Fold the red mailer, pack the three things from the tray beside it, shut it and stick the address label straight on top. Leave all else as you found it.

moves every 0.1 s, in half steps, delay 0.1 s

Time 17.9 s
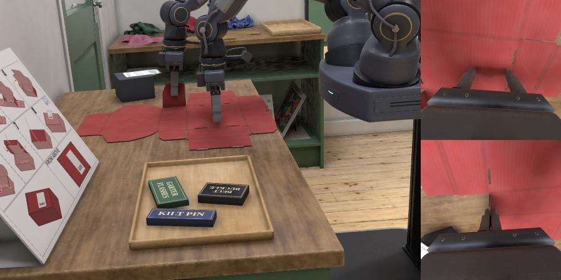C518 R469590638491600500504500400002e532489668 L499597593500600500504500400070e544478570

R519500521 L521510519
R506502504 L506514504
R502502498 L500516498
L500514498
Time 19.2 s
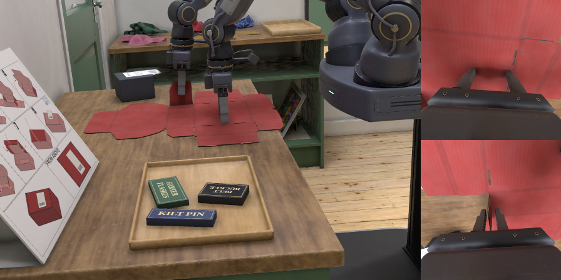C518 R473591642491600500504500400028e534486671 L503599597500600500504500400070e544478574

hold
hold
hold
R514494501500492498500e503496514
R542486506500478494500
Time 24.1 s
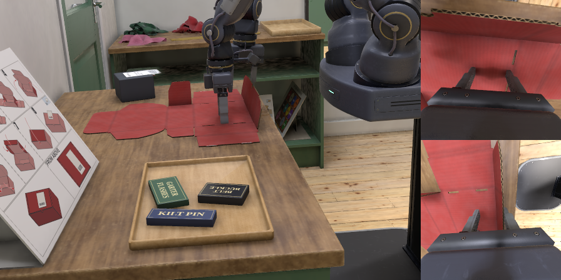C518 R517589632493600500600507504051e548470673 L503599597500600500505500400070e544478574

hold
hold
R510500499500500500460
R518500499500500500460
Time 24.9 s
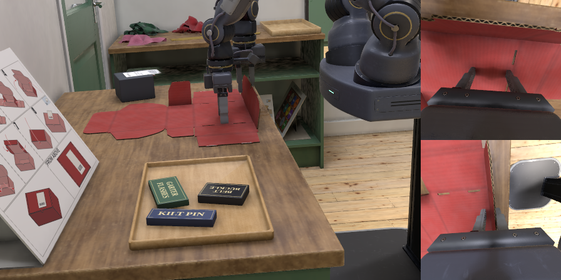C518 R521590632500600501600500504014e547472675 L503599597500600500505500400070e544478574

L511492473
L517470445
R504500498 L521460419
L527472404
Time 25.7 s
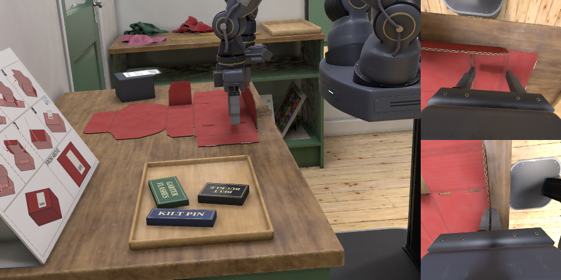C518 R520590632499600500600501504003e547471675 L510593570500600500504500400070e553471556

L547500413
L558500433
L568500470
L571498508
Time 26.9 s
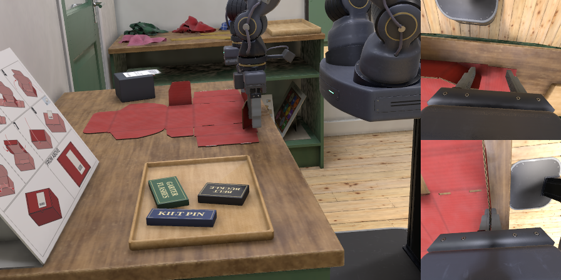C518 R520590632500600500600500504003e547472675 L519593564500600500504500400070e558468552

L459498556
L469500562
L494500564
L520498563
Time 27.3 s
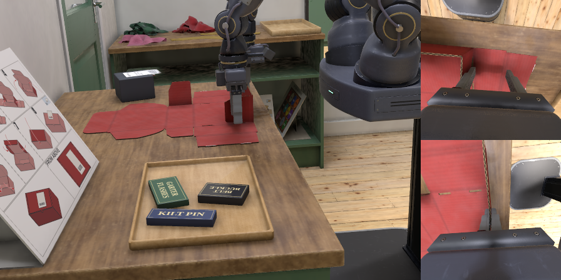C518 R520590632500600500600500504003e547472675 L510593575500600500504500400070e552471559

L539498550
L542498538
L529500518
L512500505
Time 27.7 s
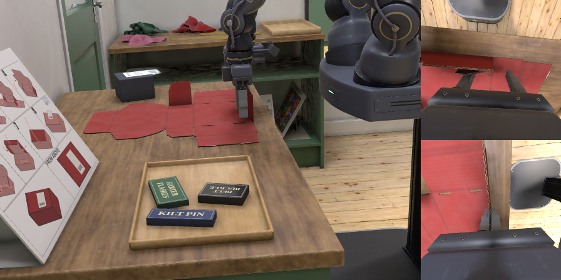C518 R520590632499600500600501504003e547472675 L516593586500600500504500400070e554469566

hold
L500500494
L476500469
L449500441
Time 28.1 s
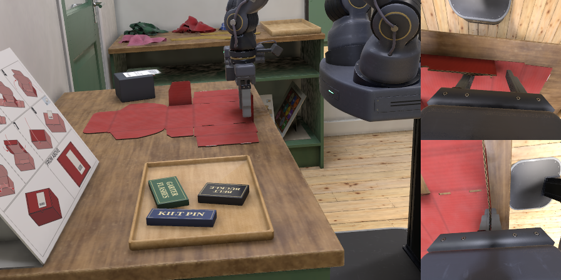C518 R520590632499600500600501504003e547472675 L517593586500600500504500400070e554469566

L441500417
L451500411
L445498413
L433500418
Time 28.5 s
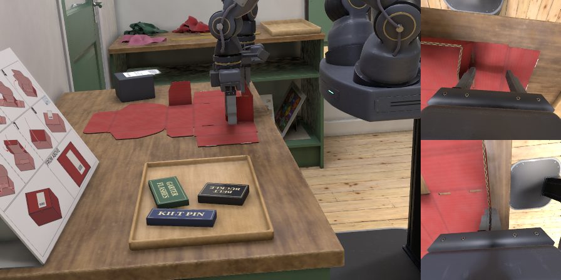C518 R520590632499600500600500504003e547472675 L506593571500600500504500400070e551472557

L424504432
L419508440
L409514455
L410518473
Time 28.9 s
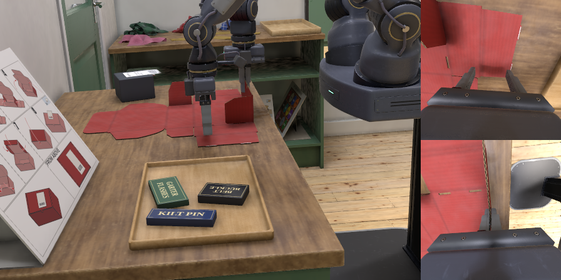C518 R520590632499600500600501504003e547472675 L490594555500600500504500400070e545480549

L441514489
L482504497
hold
hold
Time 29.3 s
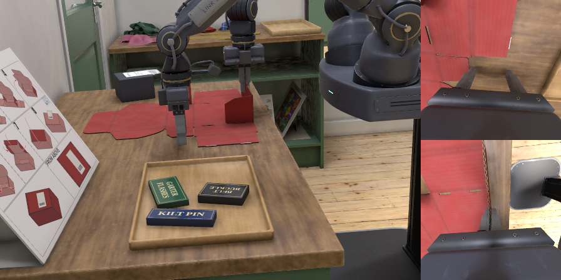C518 R520590632500600500600500504003e547472675 L477597552501600500504500400070e538489549

hold
hold
L500508502
L500518506
L502518506
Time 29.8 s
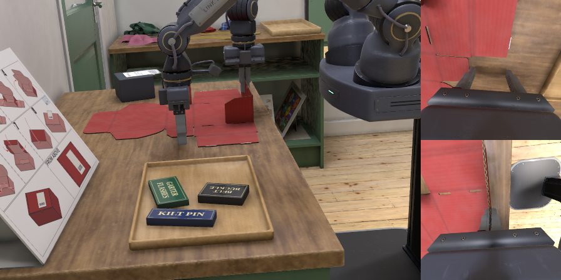C518 R520590632499600500600501504003e547472675 L477597552500600500504500400070e538489549

L502512504
L500504506
L501500510
L501500514
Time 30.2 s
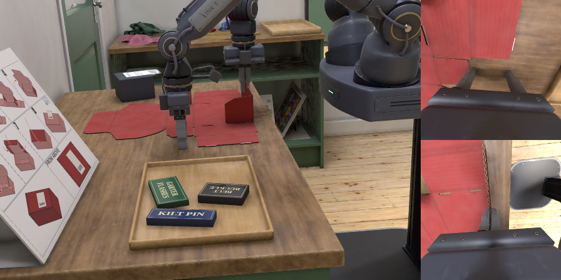C518 R520590632499600500600501504003e547472675 L477600553500600500504500400070e537491549

L501498512
L501486512
L501472512
L503460516
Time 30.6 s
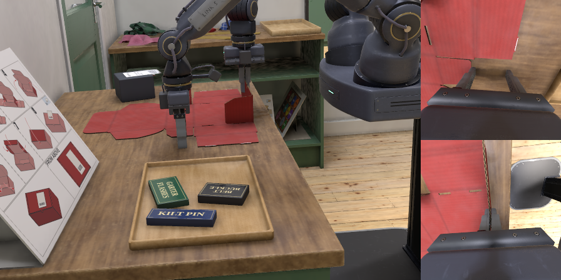C518 R520590632500600500600500504003e547472675 L477599554500600499504499400069e537490551

L503456522
L502454530
L502456536
L501466548
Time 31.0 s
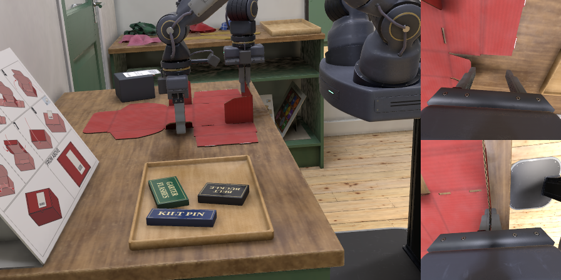C518 R520590632499600500600501504003e547472675 L477590557500600499504499400069e540485552

L501482558
L500498570
L500510572
L500512566
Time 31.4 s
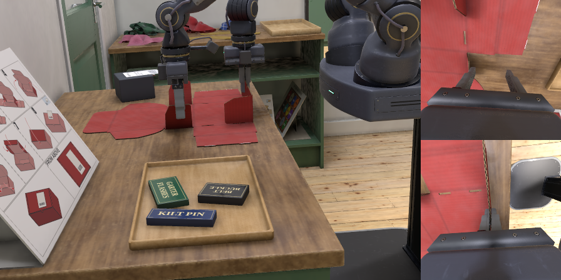C518 R520590632499600500600501504003e547472675 L477586568500600500504500400070e541483557

L499518560
L499530554
L499540546
L500544532
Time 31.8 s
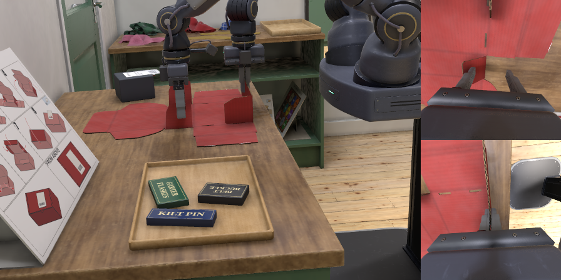C518 R520590632499600500600501504003e547472675 L476590581500600500504500400070e538486565

L501542520
L503526510
L502508502
hold
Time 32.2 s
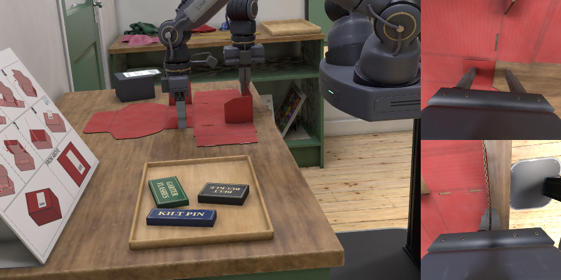C518 R520590632499600500600501504003e547472675 L476598586500600500504500400070e535490568

L502500502500500498500
L504476504500500492500
L506448508499500486500
L505430510499500484500
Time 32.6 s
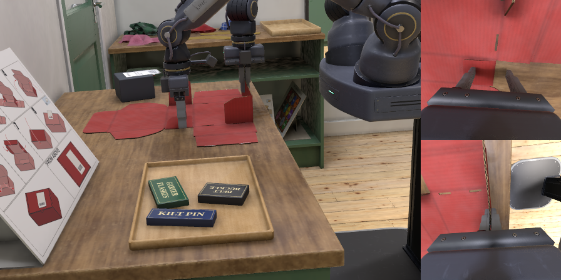C518 R520590632499600500600501504003e547472675 L476596586502600501504501400070e535490568

L504436508501500482500
L498470500501500478500
L493508490501500474500
L491528486500500472500
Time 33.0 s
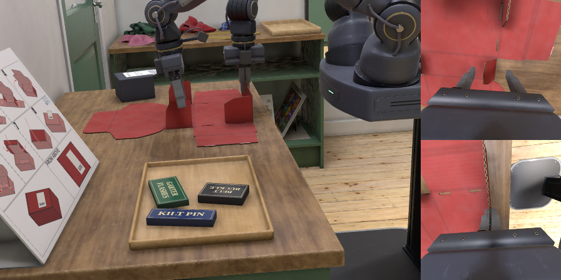C518 R520590632499600500600501504003e547472675 L476584587516599501504500400070e534491568

L491528484500500472500
L491526486503500474500
L491524488503500476500
L498516492501500484500
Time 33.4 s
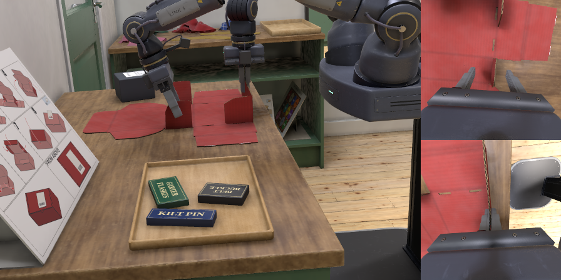C518 R520590632499600500600501504003e547472675 L474590584536593502504500400070e526510570

hold
hold
hold
hold
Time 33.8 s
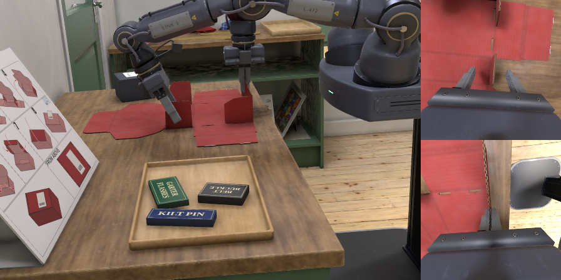C518 R520590632499600500600501504003e547472675 L473592584542590502504500400070e523519571

hold
L500498500500500500460
L500498500500500500460
L502500500500500500460
hold
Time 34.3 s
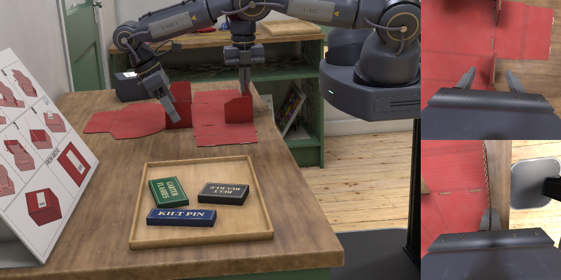C518 R520590632499600500600501504003e547472675 L473592584542591502504500400070e523520571

L502500500500500500460
L502498500500500502461
hold
L502498500
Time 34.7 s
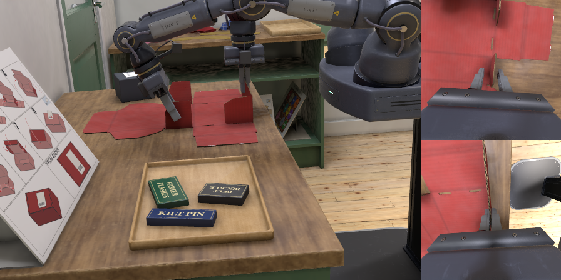C518 R520590632499600500600501504003e547472675 L473592584542591502504500400030e523519571

hold
hold
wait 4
L504498500
hold
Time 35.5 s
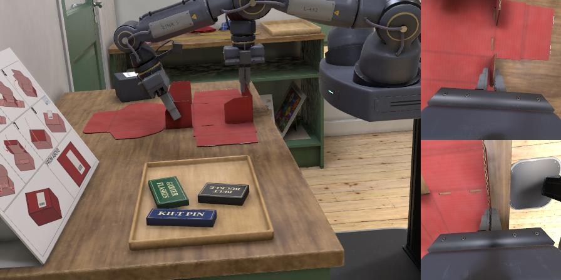C518 R520590632499600500600501504003e547472675 L473592584542591502504500400013e524519571

hold
hold
L502498500500500500497
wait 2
L502500500
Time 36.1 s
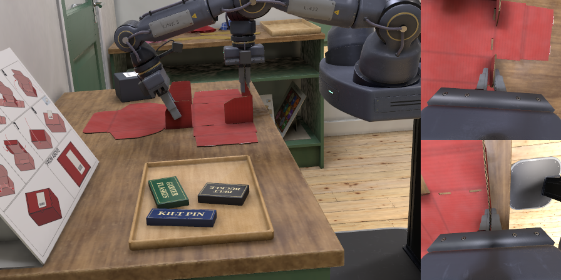C518 R520590632499600500600501504003e547472675 L473592584542591502504500400010e524518571

L502500500500500500497
hold
L502500500500500500497
hold
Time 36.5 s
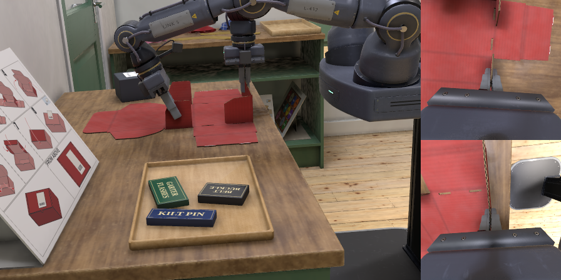C518 R520590632499600500600501504003e547472675 L473592583542591502504500400003e524518571

L502496500498500506500
L506492500499500520506
L510488501500500532500
L512488501500498536500
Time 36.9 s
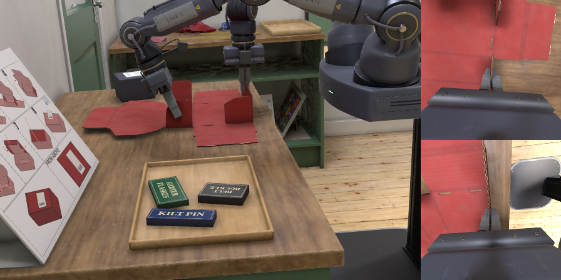C518 R520590632499600500600501504003e547472675 L474591583533594501504500400002e525511570

L514488501498498534500
L516488501498500536500
L518486501500500536500
L520486501500500536500e547436485
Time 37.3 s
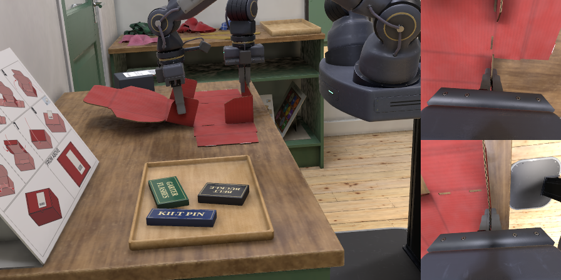C518 R520590632500600500600500504003e547472675 L477589583507600500504499400003e535490567

L524490503500500534500e546444493
L528492502500502534500
R502512500500502500500 L530494504500502534500
L532498506500502532500
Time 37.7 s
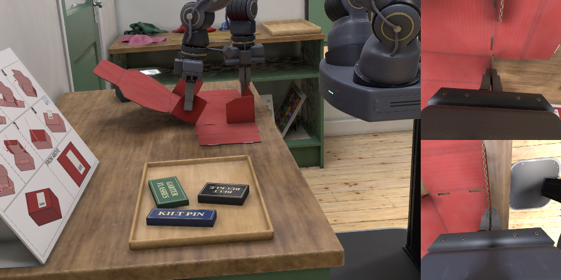C518 R520590632500600500600500505002e547472675 L481587583479598498505499400003e546477566

L535502508500502532500
L535504508500502532500
L535508510500502532506
L535512510500504532500
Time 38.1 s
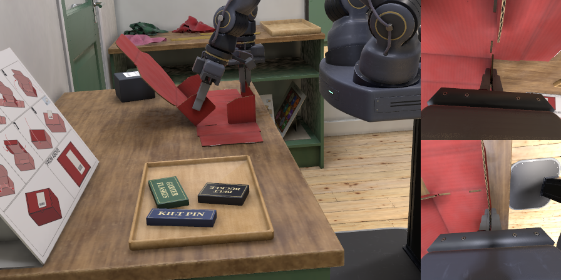C518 R520590632500600500600500505003e547472675 L486587583454589497506500400003e554470578

L531512510500504532500
L525512511500504534500
L519512509498504534500
L517512509498504534500e512590615
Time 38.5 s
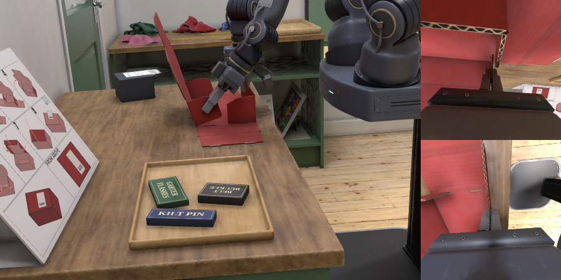C518 R520590632500600500600500505003e547472675 L491589583433574496506500400003e560476608

L512510507500504530500
L508510506499504516500
L504510506
hold
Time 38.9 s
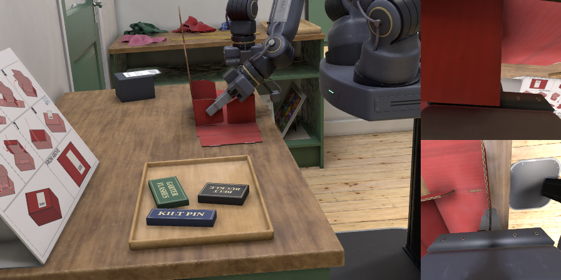C518 R520590632500600500600500505003e547472675 L493591584421561496505500400003e562492626

hold
R500504500500502500540 L502510506500502500490
R500500500500502500540
R500498500500502500540
R500498504500504500540
R496500528500514500540
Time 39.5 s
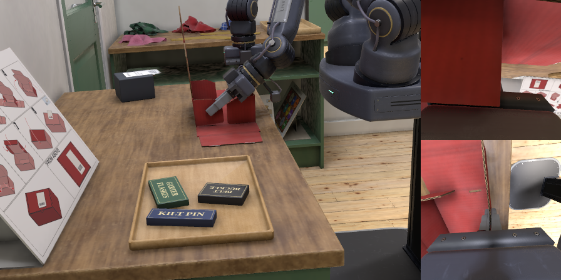C518 R520590632500600500600500505005e547472675 L493591584421561496505500400002e563492626

R491504557500522500540 L502510502
R490506571500526500536
R490506573500528500500
R488504571500528500500
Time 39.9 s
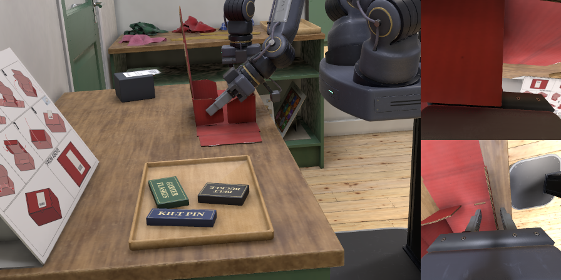C518 R518591642500600500600500492049e549471680 L493591584421561496505500400002e562491626

R488504569500528500500
R488506565502526500500
R483504559500526502500
R472500540498530508500
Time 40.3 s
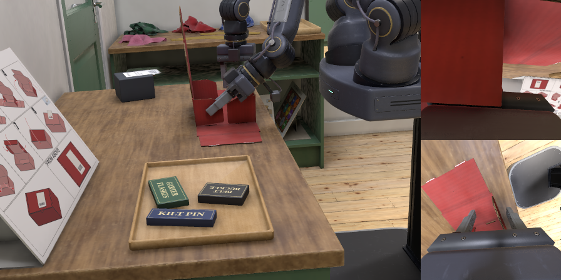C518 R516592657500600500596500471070e551471687 L493591584421561496505500400002e562491626

R465498518499534512500
R462496502499536514500
R466496494497536514500
R471496490497534514500
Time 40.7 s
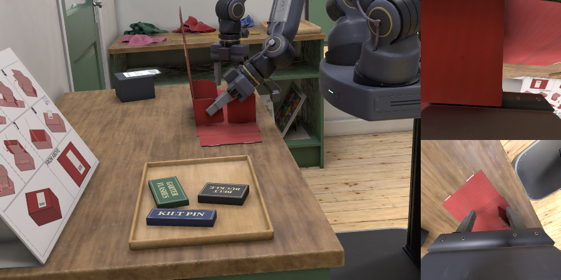C518 R509592662493600499586506449070e552470687 L493591584421561496505500400002e563491626

R477498487497536512500
R485498483495536510500
R491498478493536510500
R497498474492538506500
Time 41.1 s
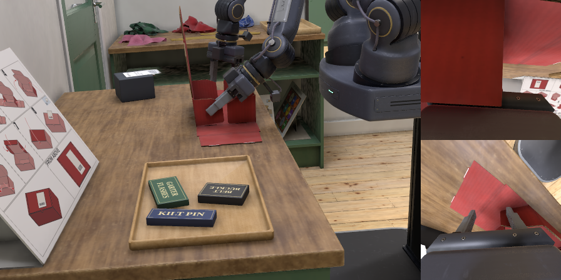C518 R504592660484599499569510428070e551469682 L493591584421561496505500400002e563491626

R502500470494538502500
R504500468494536498500
R506500464494536496500
R508500463494538494500
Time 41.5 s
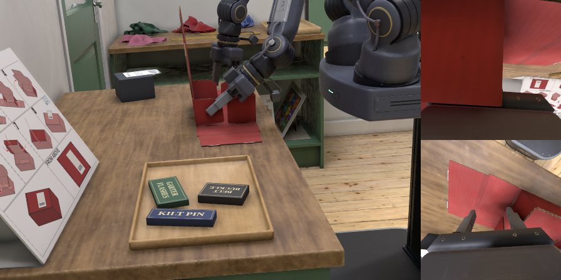C518 R503592654482598499547508412070e551468674 L493591584421561496505500400002e563491626

R512498463496536492500
R522500469495534490500
R534502470497534486500
R545502475499528482500
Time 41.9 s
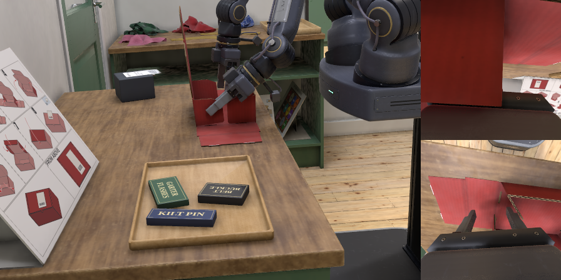C518 R506592647487599499521502402070e551468667 L493591584421561496505500400002e563491626

R547500477499520482500
R531500486499510488500
R514500495
hold
